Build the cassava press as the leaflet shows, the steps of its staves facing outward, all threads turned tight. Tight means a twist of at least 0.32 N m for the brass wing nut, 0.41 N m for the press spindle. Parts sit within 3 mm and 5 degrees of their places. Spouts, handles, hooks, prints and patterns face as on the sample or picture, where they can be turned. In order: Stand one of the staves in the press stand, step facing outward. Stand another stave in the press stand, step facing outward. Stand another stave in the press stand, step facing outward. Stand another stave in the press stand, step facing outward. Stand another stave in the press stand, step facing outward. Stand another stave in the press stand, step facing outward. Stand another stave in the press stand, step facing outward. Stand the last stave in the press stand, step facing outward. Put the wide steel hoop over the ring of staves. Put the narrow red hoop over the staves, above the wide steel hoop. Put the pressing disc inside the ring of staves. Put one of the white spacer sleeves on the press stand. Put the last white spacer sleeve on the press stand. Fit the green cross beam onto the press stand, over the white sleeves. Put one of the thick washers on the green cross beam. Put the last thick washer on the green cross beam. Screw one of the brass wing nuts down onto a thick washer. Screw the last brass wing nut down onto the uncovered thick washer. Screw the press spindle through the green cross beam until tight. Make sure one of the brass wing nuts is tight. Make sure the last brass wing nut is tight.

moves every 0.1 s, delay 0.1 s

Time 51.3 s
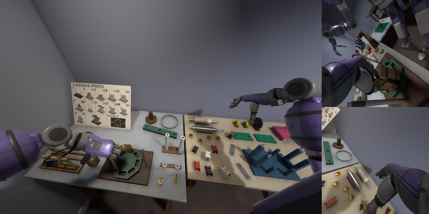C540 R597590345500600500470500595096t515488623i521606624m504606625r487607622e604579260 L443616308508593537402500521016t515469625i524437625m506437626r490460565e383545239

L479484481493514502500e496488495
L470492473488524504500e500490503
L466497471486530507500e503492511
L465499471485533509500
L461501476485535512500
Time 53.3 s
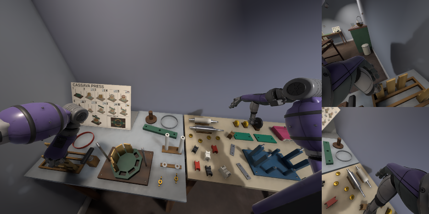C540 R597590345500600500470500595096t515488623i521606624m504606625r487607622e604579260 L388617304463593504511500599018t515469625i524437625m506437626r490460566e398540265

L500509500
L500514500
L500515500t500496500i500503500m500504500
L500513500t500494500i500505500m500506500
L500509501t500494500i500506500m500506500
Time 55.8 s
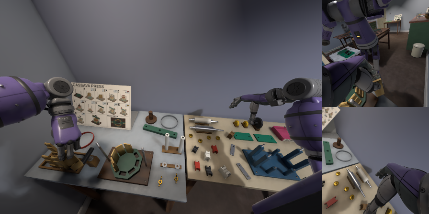C540 R597590345500600500470500595096t515488623i521606624m504606625r487607622e604580260 L422589293477593470418499557005t515464625i524444625m507444626r490460565e392529258

L555501509500460499500e496503495
L553501519500460499500e499503499
L549501527500462498500e502503502
L547504533501461498500e504503505
L542511534501462499500e504504505
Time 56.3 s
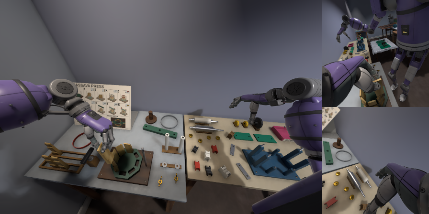C540 R597590346500600500470500595096t515488623i521606624m504606625r487607622e604580261 L448590302500593463400499497005t515464625i524444625m507444626r490460565e392530258

L537523532500462499500e503508505
L530534527501465499500e503510505
L521543518501473500500
L512542510501483500500
L506535505501491500500
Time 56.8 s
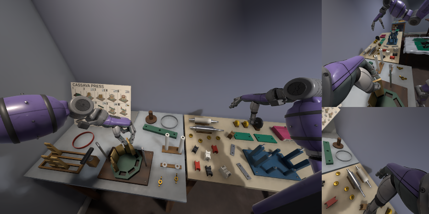C540 R597590345500600500470500595096t515488623i521606624m504606625r487607622e605579260 L464604315521593469418499443005t515464625i524444625m507444626r490460565e394533261

L502523502501496500500
L500511501
hold
hold
hold
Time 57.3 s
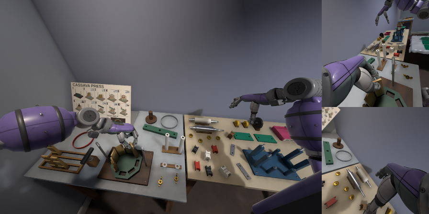C540 R597590345500600500470500595096t515488623i521606624m504606625r487607622e605579260 L465613316522593470421499438005t515464625i524444625m507444626r490460565e395539262

hold
hold
hold
hold
L499502500
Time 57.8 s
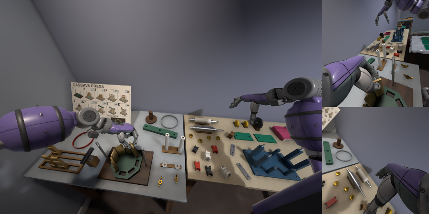C540 R597590345500600500470500595096t515488623i521606624m504606625r487607622e605579260 L465613316522593471421499438005t515464625i524444625m507444626r490460565e395539262

L499505500
L500507500
L500506500
L500506500
hold
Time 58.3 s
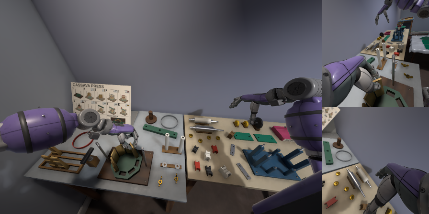C540 R597590345500600500470500595096t515488623i521606624m504606625r487607622e604579260 L465615316523593471421500438005t515464625i524444625m507444625r490460565e396541262

hold
L499505499
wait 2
L499501498
L499498498e500495500
L499495499e500494500
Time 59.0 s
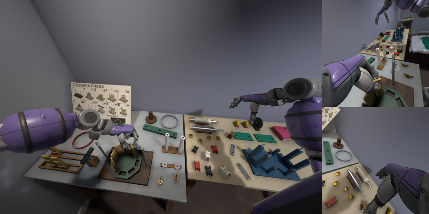C540 R597590345500600500470500595096t515488623i521606624m504606625r487607622e604579260 L465615316523593471421500438005t515464625i524444625m507444625r490460565e396541262

L500493500e500495500
L500496500e499497500
Le500498500
hold
hold
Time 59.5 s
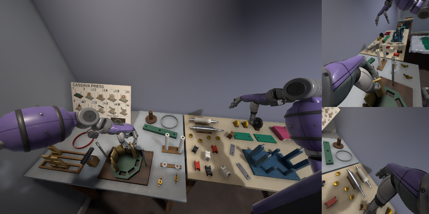C540 R597590346500600500470500595096t515488623i521606624m504606625r487607622e604580261 L465613316522593471421499438005t515464625i524444625m507444626r490460565e395539262

hold
hold
L501499500502500500500
L502499500504500500500
L502499500505500500500
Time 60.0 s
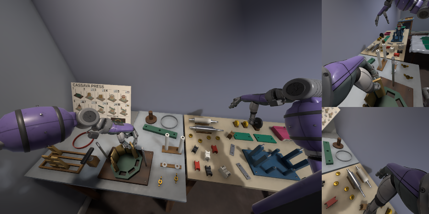C540 R597590346500600500470500595096t515488623i521606624m504606625r487607622e604580260 L465613316522593472421500438005t515464625i524444625m507444626r490460565e395539262

L501499500504500500500
hold
L501500500501500500500
hold
hold
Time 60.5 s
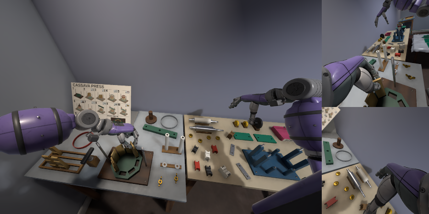C540 R597590346500600500470500595096t515488623i521606624m504606625r487607622e604580260 L466613317522595477421503438005t515464625i524444625m507444626r490460565e394539261

hold
L500501500
L499502500
L499503500
L500503500
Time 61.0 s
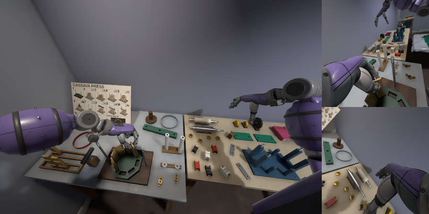C540 R597590346500600500470500595096t515488623i521606624m504606625r487607622e604580260 L465614317522595477421503438005t515464625i524444625m507444626r490460565e394539261

L500505500
L500506500
L500506500
L500504500
L500502500
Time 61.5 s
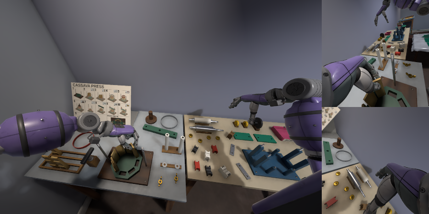C540 R597590346500600500470500595096t515488623i521606624m504606625r487607622e604580260 L466617317522595477421504438005t515464625i524444625m507444626r490460565e395541261

hold
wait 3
L500503500
L500506500
L500507500
L500505500
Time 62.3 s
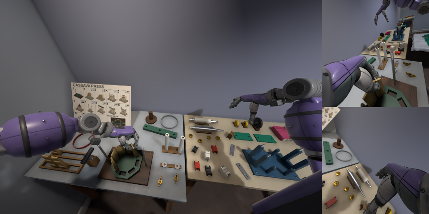C540 R597590346500600500470500595096t515488623i521606624m504606625r487607622e604580260 L466618317522595477421504438005t515464625i524444625m507444626r490460565e395542261

L500504500t500499500i499500500m500501500
L500503500t500501500i500499500m500499500
Lt500501500i500498500m500498500
L500499500t500502500i501498500m500497500
L500493500t500503500i500497500m500497500
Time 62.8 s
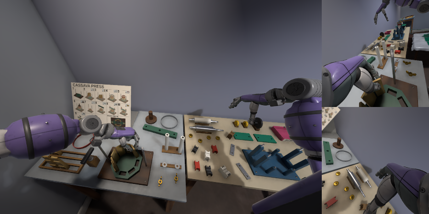C540 R597590346500600500470500595096t515488623i521606624m504606625r487607622e604580260 L466620317522595477421504438007t515465625i524443625m507443626r490460565e396543261

L499486500t500505500i500495500m500495500r500500501
L493480502t500503500e495485497
L484478504501499501500
L468484508502496502500
L454493511504493504500
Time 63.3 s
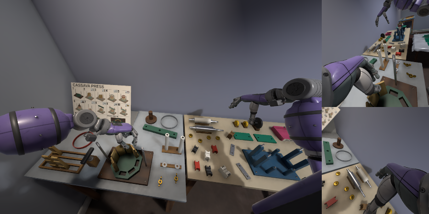C540 R597590346500600500470500595096t515488623i521606624m504606625r487607622e604580260 L461611318522595479422503437017t515470625i524437625m507437626r490460566e392537258

L443499514507489507500
L438500515509486509500e485488478
L439500514508485510500
L437501513508485511500
L437502509508485512500
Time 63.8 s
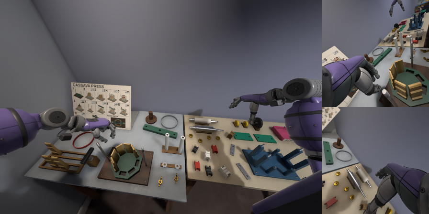C540 R597590345500600500470500595096t515488623i521606624m504606625r487607622e604580260 L432611325512599493436503423017t515470625i524437625m507437626r490460566e386533248

L436501507507485512500e493486485
L436501504506485512500e493492484
L436501501506484513500e492501481
L437502496505485513500e493503482
L436501495504485514500e495500485
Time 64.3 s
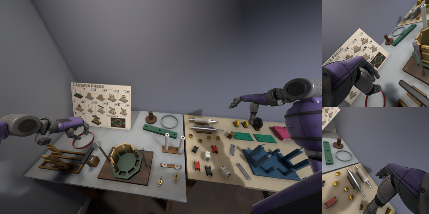C540 R597590345500600500470500595096t515488623i521606624m504606625r487607622e604580260 L398611328490599506460502408018t515470625i524437625m507437626r490460566e381530239

L437502493503485514500e496501488
L437504492502485513500e497504492
L442505493502488510500e499505496
L451509494501492508500e500510499
L469512496e501512501
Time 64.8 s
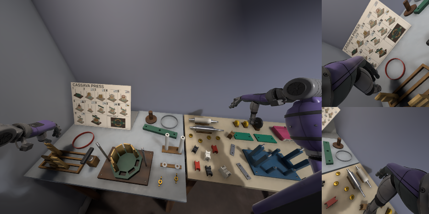C540 R597590346500600500470500595096t515488623i521606624m504606625r487607622e604580261 L361613324466594505486501401018t515470625i524437625m507437626r490460566e379533233

L484514498500499502500e501510503
L494507500
hold
hold
hold
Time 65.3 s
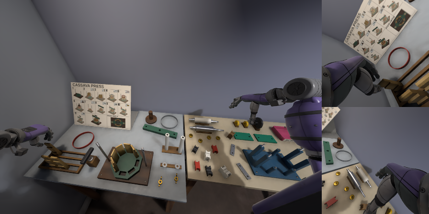C540 R597590345500600500470500595096t515488623i521606624m504606625r487607622e604579260 L354617323463593505488500401018t515470625i524437625m507437626r490460566e380535233

hold
hold
hold
L501500501
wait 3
L500504500
L501509500
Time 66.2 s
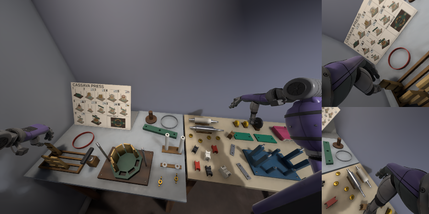C540 R597590345500600500470500595096t515488623i521606624m504606625r487607622e604579260 L354617323463593505488500401018t515470625i524437625m507437626r490460566e380536234

L501513500
L500515500t500495500i500503500m500504500
L500513500t500492500i500505500m500506500
L500508500i500505500m500506500
Lt500493500i500506500m500506500
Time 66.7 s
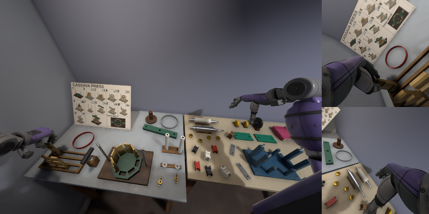C540 R597590345500600500470500595096t515488623i521606624m504606625r487607622e605579260 L355623323463593505488500401011t515466625i524440626m507440626r490460566e381538236

L500501500t500498499i500506500m500501499
Lt501496499i499501500m500502499
hold
Li499499499r500500499
hold
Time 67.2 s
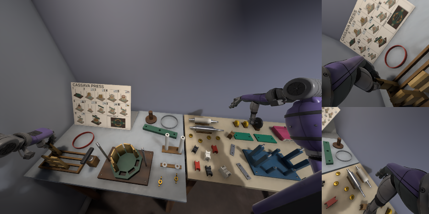C540 R597590345500600500470500595096t515488623i521606624m504606625r487607622e604579260 L355624323463593505488500401005t515463625i524443626m507443626r490460566e381539236

L500500500
L500493500
L500483500
L499466500500498500500
L501454500500496500500e495479487
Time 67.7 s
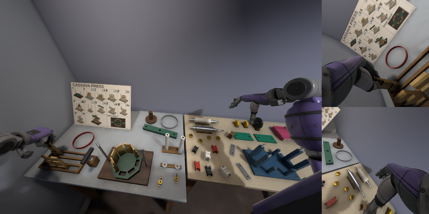C540 R597590345500600500470500595096t515488623i521606624m504606625r487607622e605579260 L355619323463593505488500401005t515462625i524442626m507443626r490460565e380536233

L503445499500492500500e495477485
L508447496499488499500e497479485
L521456489499485499500
L535467481500482500500
L548482472499479500500t499496499
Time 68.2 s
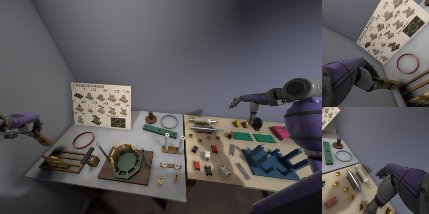C540 R597590346500600500470500595096t515488623i521606624m504606625r487607622e604580260 L361594320463593497508500400005t515462625i524442626m507443626r490460565e377527225

L555488469500478500500
L559495468500477500500
L560499470499477500500e504495521
L562501474499478500500e509493537
L564501479499478500500e515494550
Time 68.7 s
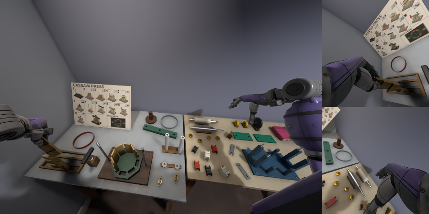C540 R597590346500600500470500595096t515488623i521606624m504606625r487607622e604580261 L391589303467593483548501412005t515462625i524442626m507443626r490460565e379525230

L566502486498478500500e523497562
L568502492498477499500e534494570
L568502500498477499500e548484573
L568501506498478500500e561474570
L568501511499478500500e570472561
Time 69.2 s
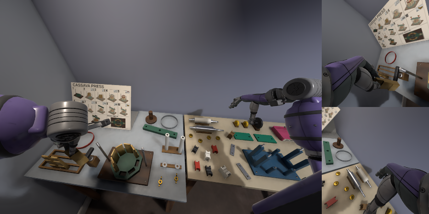C540 R597590345500600500470500595096t515488623i521606624m504606625r487607622e605579260 L423589298476593472577501436005t515462625i524442626m507443626r490460565e393521258

L566502514499477500500e574474549
L565505516499477499500e572488539
L562510516500478499500e564508531
L550518513500482499500
L534528509500487499500
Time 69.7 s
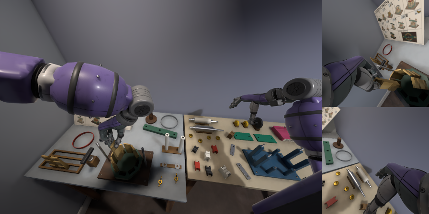C540 R597590345500600500470500595096t515488623i521606624m504606625r487607622e604579260 L461592306490593464597501476005t515462625i524442626m507443626r490460565e434516285

L517539505500491500500
L505545502500494500500
L500535500501497499500e502528502
L499522499501499499500e497522500
L499510500e497513500
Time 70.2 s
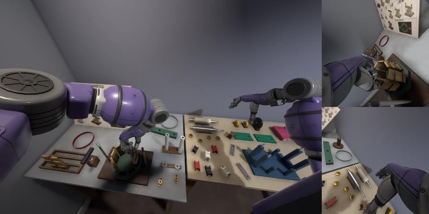C540 R597590345500600500470500595096t515488623i521606624m504606625r487607622e604580260 L468610308495592462599500488005t515462625i524442626m507443626r490460565e440530288

L500504500
hold
hold
hold
hold
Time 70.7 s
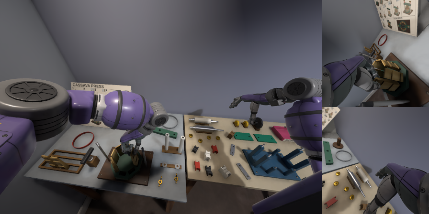C540 R597590345500600500470500595096t515488623i521606624m504606625r487607622e604579260 L468613308496593463599500489005t515462625i524442626m507443626r490460565e439533288

hold
L500500500500501500500
L500501500499503499500
L500501500499504498500
L501502500499504498500
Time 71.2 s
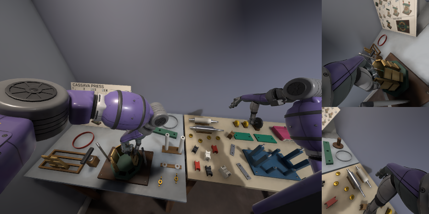C540 R597590345500600500470500595096t515488623i521606624m504606625r487607622e604579260 L468613308495593462599500487005t515462625i524442626m507443626r490460565e439533288

L501502500
L500503500500501500500
L500504500
L500506500
L500506500
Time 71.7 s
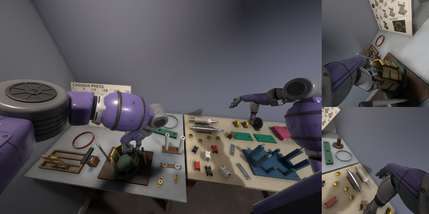C540 R597590345500600500470500595096t515488623i521606624m504606625r487607622e604579260 L468615308495592462599498483005t515462625i524442626m507443626r490460565e439534288

L500504500
L500502500
hold
hold
hold
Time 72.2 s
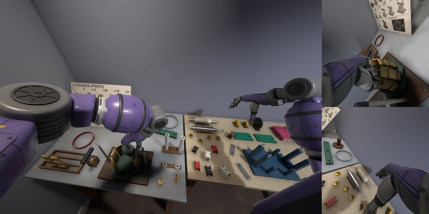C540 R597590345500600500470500595096t515488623i521606624m504606625r487607622e604579260 L468616308495592462599498483005t515462625i524442626m507443626r490460565e439535288

hold
L500503500
L500506500
L500507500
L500506500t500497499
L500504500t500499500i500501500m500501500e498506499
L500502500t500501500i500499500m500499500
